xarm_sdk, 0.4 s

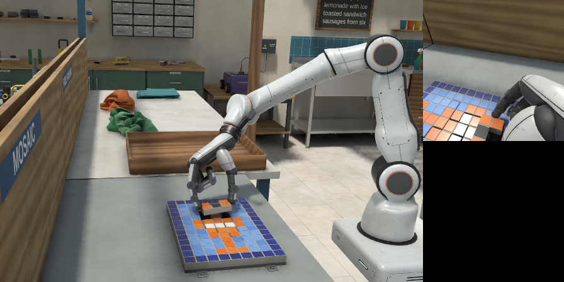R 591 1 63, -10 53 -84, 99 5 -9, 46, tips 21 21 176, 22 113 178, 9 64 89, -14 61 79, -31 60 72. Base. Camera 818 1122 549, -18 -95 -27, -98 18 4
arm.set_servo_cartesian([590.6, 1.5, 63.2, -173.8, -31.8, 89.4])
arm.set_gripper_position(286)
arm.move_thumb(20.8, 21.3, 176.4)
arm.move_index(21.8, 113.2, 178.5)
arm.move_middle(9.1, 63.8, 89.2)
arm.move_ring(-14.4, 61.2, 79.3)
arm.move_little(-31.4, 59.7, 71.8)
base.move(0.0, 0.0, 0.0)

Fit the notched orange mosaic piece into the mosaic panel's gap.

arm.set_servo_cartesian([592.7, 2.5, 54.4, -173.7, -31.9, 89.0])
arm.set_gripper_position(195)
arm.move_thumb(23.4, 51.1, 171.6)
arm.move_index(24.4, 82.9, 173.3)
arm.move_middle(9.1, 63.8, 89.1)
arm.move_ring(-14.8, 61.3, 78.8)
arm.move_little(-30.5, 59.2, 72.2)
